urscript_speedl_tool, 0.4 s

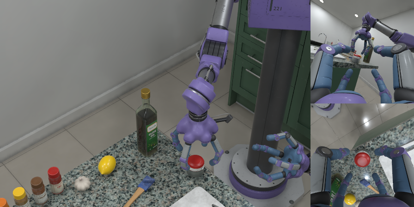R 120 1269 1167, 0 100 0, -53 0 -85, 107, tips 0 -64 179, 63 0 179, 0 62 179, -62 0 179. L 369 1310 1202, -89 -43 -10, 34 -81 49, 100, tips 0 59 178, 60 0 179, 0 -60 179, -59 0 179. Camera 1360, -1 66 75, 100 2 0

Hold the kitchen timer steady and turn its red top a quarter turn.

speedl(in_tool([-0.001, -0.002, -0.128, -0.01, 0.00, 0.00]), a=5) # right
rq_move(112) # right
set_thumb([0.000, 0.000, 0.000]) # right
set_index([0.000, 0.000, 0.000]) # right
set_middle([0.000, 0.000, 0.000]) # right
set_ring([0.000, 0.000, 0.000]) # right
speedl(in_tool([0.000, 0.000, 0.000, 0.00, 0.00, 0.00]), a=5) # left
rq_move(124) # left
set_thumb([0.000, 0.000, 0.000]) # left
set_index([0.000, 0.000, 0.000]) # left
set_middle([0.000, 0.000, 0.000]) # left
set_ring([0.000, 0.000, 0.000]) # left
